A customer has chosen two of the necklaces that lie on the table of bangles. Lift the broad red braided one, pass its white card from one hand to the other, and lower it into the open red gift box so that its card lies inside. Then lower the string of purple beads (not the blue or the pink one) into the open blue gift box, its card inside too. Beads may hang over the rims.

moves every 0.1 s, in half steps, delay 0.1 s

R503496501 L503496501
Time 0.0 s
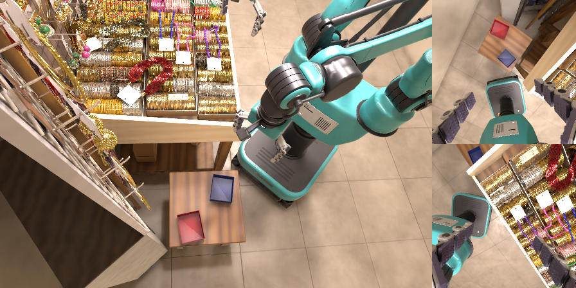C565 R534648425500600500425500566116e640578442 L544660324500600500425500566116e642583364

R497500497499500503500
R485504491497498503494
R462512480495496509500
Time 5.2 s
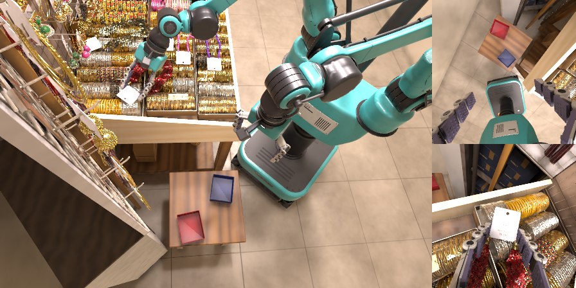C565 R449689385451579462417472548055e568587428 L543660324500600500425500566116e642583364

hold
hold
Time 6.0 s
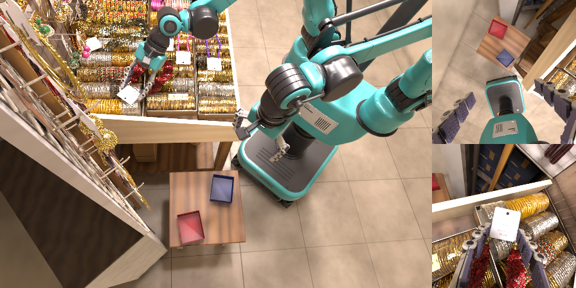C565 R450688385452579462417472548055e568586428 L543659325499600502425498567116e643583364

R520440510494486496500 L479464545523512516500
R525424517493480494500 L474458554529516520491
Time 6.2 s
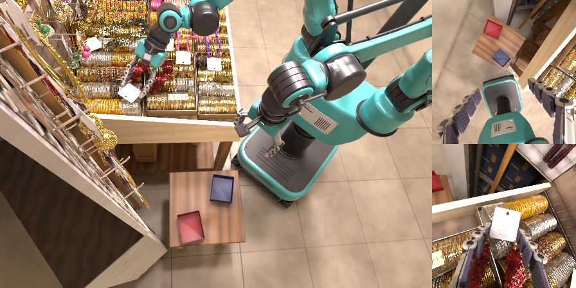C565 R451685385453579460415473545055e570585429 L542658328496600507427492568098e643583364

R532406521492476493500 L469452561533518524500
R534394526490470492500 L467450566536520525490
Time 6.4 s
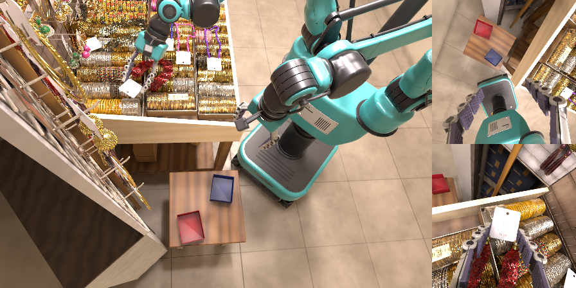C565 R453679387457579456412476541055e572584431 L539654332491598515431483570088e644583364

R538382531489468490500 L468448568539520526500
R540378534487464491500 L468446568538520524489
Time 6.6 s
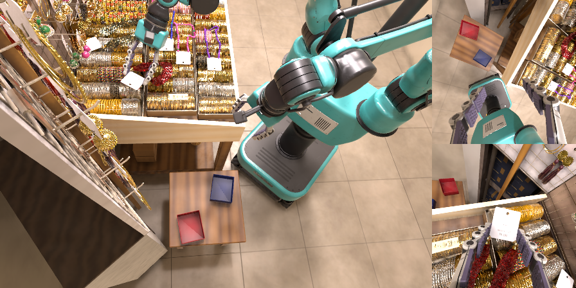C565 R455670389463579451409479534055e576582433 L536650338485596525437471572079e644582364

R548382533487464491500 L468448568539520526500
R560390530486462489500 L467446566539520526490
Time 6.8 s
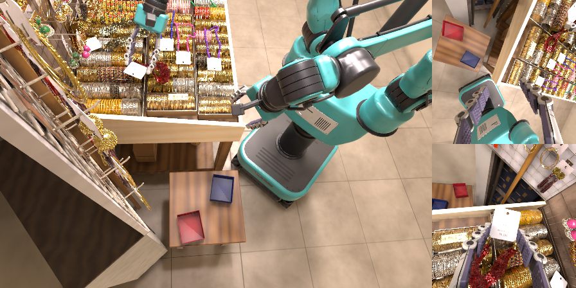C565 R458661392470578445405482526055e578581435 L533646343481591536443460572067e644583364

R574404523486462489500 L468446568539520526500
R589418516486462489500 L468446568538520524490
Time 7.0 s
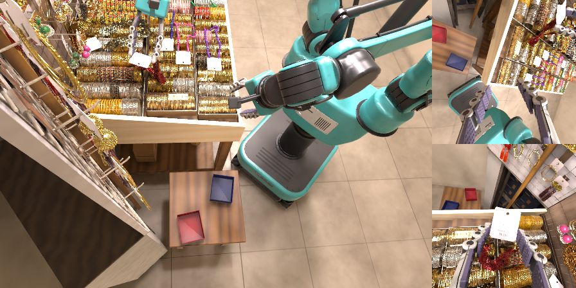C565 R463652394479577440402486517055e580580436 L530642349477586546450449570058e644583363

R605436509486462489500 L468446568538520524500
R621452504486462489500 L468446568539518526490
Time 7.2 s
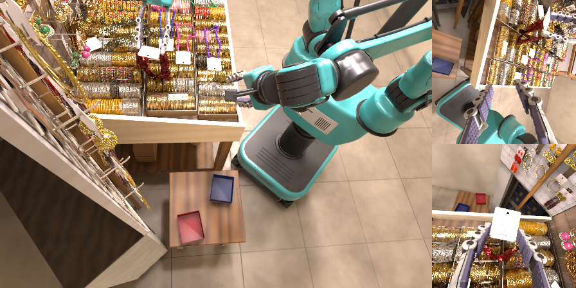C565 R470646395487575435401489507055e583579438 L528638354474579556458439567048e643584363

R632464499488460488500 L468448565539518526500
R637470496487462486500 L472450564536518525494
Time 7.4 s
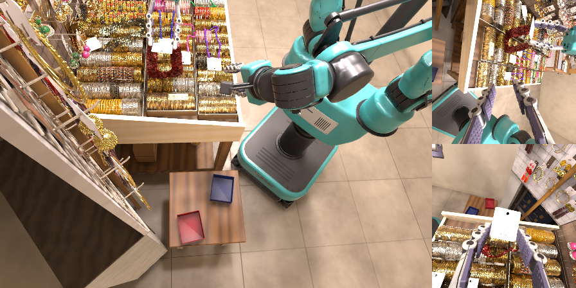C565 R480642396496573431400492497055e586578438 L525634360472570565466429562038e641585362

R633474496488464488500 L475454556532516522500
R624478496488466488500 L480460547526514519500
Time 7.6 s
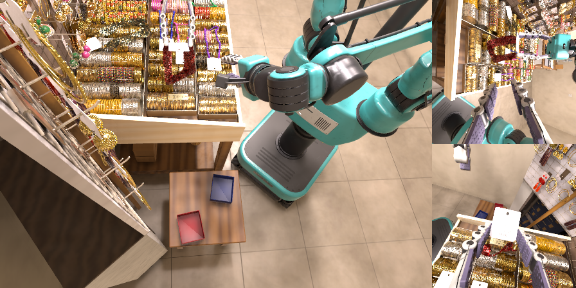C565 R488640395504571430401494489055e591576438 L523631364471564572472423557032e639586361

R607482497491470491500 L486470535519510513500
R587484497494474492500 L490478522513508509500
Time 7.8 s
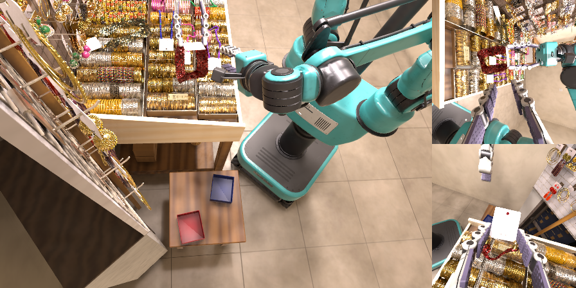C565 R500638395514568428402497478055e595575438 L520627369471555579480416551032e638587361

R563488497495482494500 L495488513
R543490498496488495500
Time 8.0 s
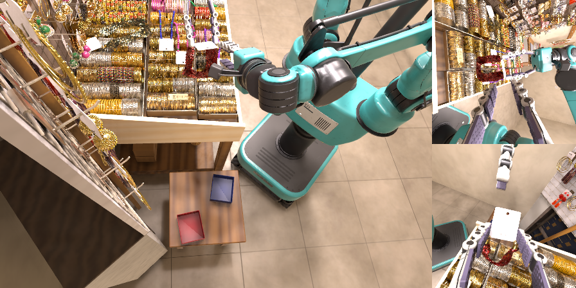C565 R507637395520566428404498471055e598575438 L519626370472551581483414548032e636587361

R526494499 L503496503503500501500
R515496500499496498500 L503496501
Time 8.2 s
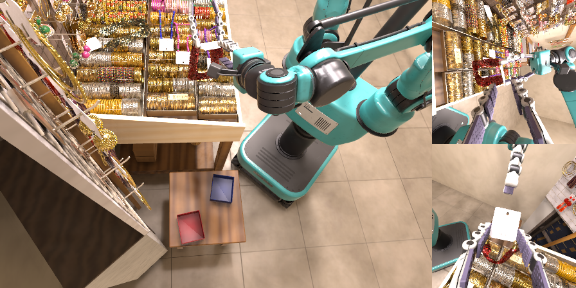C565 R510637394523565428405499469055e600574438 L519626371472551582484414548032e636588361

hold
hold
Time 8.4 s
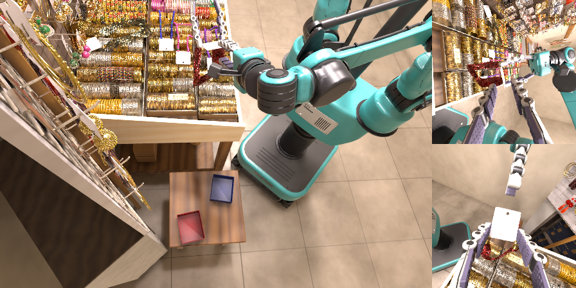C565 R511637394524565428405500468055e600574438 L519626371472550582484413547032e636588361

hold
L504496500
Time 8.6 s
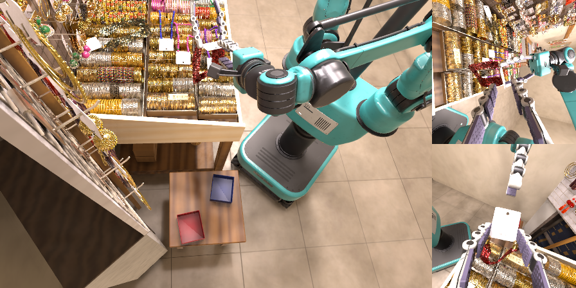C565 R511637394525565428405500467055e600574438 L519626371472550582484413547032e636588361

hold
hold
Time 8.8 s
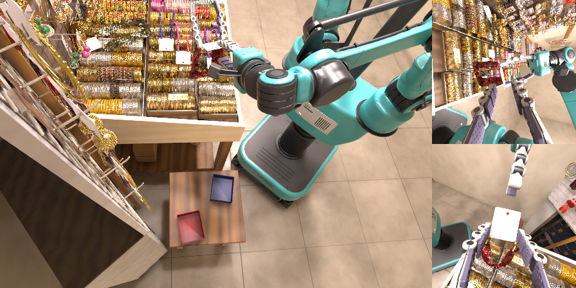C565 R511637394525565428405500467055e600574438 L519626371472550582484413547032e636588361

L506494499
L507494501
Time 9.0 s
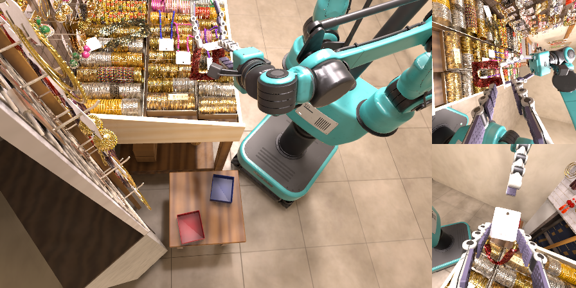C565 R511637394525565428405500467055e600574438 L519626371472550582484413547032e636588361

hold
hold
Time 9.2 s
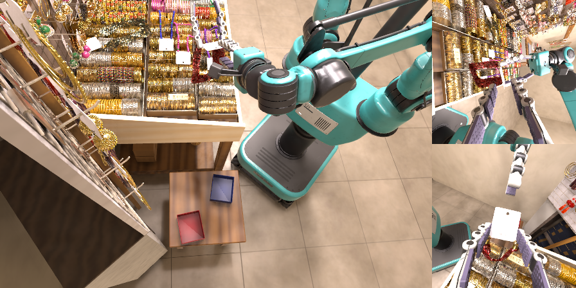C565 R511637394525565428405500467055e600574438 L519625371472550582484413547032e636588361

L504496500
hold
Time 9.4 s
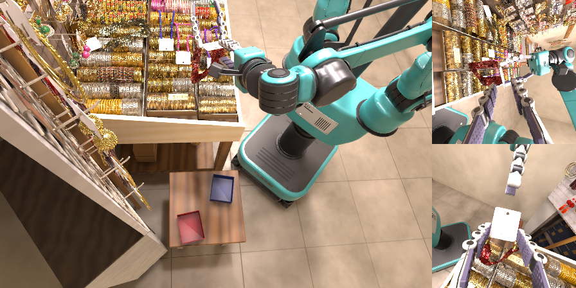C565 R511637394525565428405500467055e600574438 L519625371472550582484413547032e636587361

hold
hold
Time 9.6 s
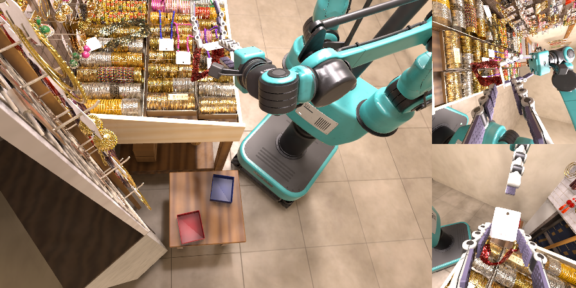C565 R511637394525565428405500467055e600574438 L519625371472550582484413547032e636587361

hold
hold
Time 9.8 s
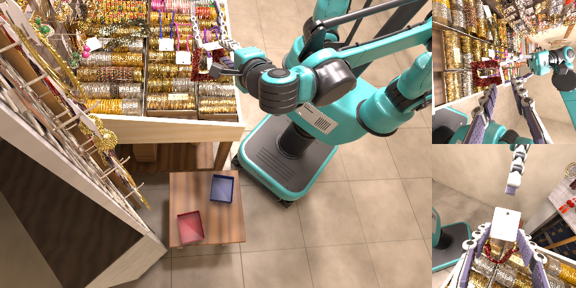C565 R511637394525565428405500467055e600574438 L520625371472550582484413547032e636587361

hold
hold
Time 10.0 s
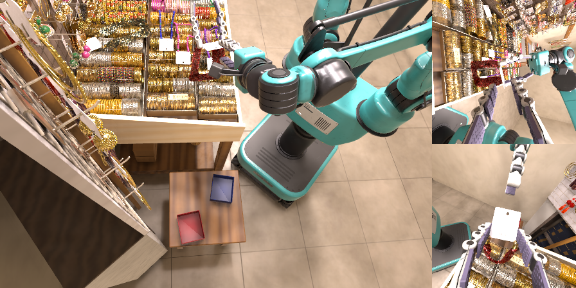C565 R511637394525565428405500467055e600574438 L520625371472550582484413547032e636587361

hold
hold
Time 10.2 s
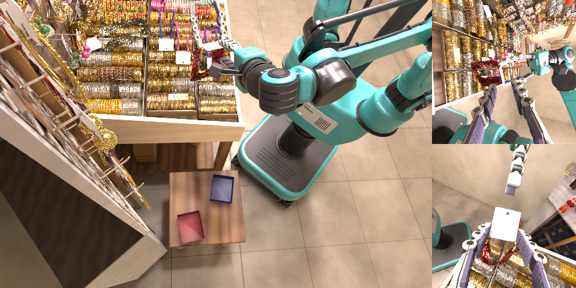C565 R511637394525565428405500467055e600574438 L520625371472550582484413547032e636587361

hold
hold
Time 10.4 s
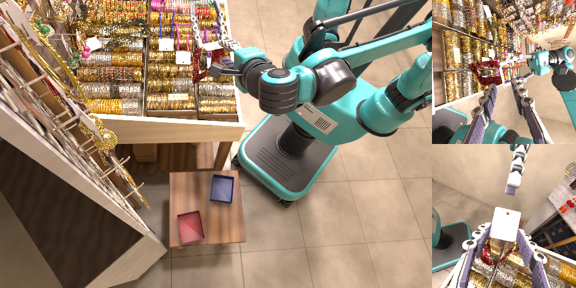C565 R511637394525565428405500467055e600574438 L520625371472550582484413547032e636587361

hold
hold
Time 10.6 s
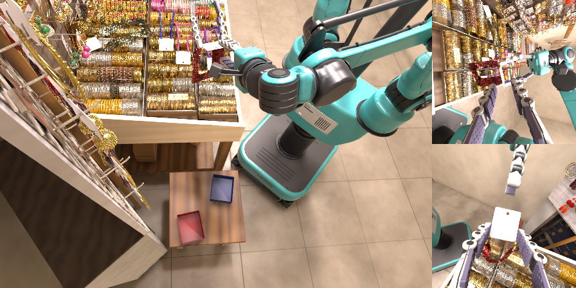C565 R511637394525565428405500467055e600574438 L520625371472550582484413547032e636587361

hold
hold
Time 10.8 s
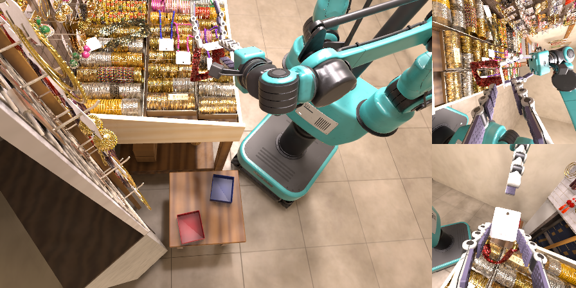C565 R511637394525565428405500467055e600574438 L520625371472550582484413547032e636587361

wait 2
L499502507
L496510515502500499500
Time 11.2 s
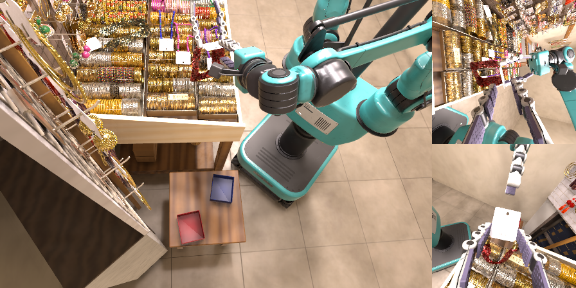C565 R511637394525565428405500467055e600574438 L520625371472550582484413547032e636587361

L490520531501498497500
L486530542503498497500
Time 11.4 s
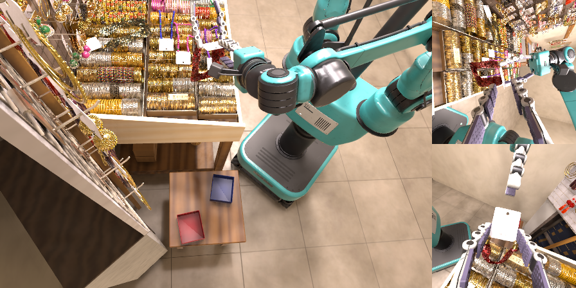C565 R511637394525565428405500467055e600574438 L519626372472550582484413547032e636588361

L483532550
L485530549
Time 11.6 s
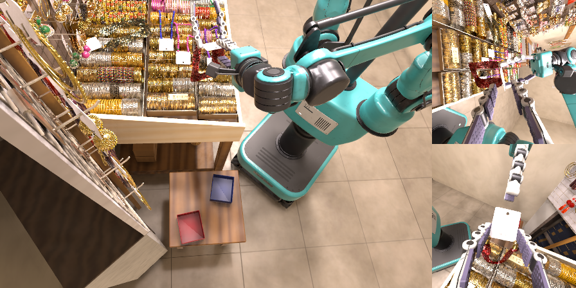C565 R511637394525565428405500467055e600574438 L518628375472550582482413546032e635588362

L490522540
L494514529
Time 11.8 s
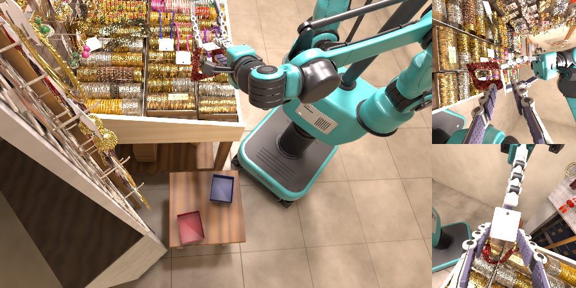C565 R511637394525565428405500467055e600574438 L516631379472549582482413546032e634588363

hold
hold
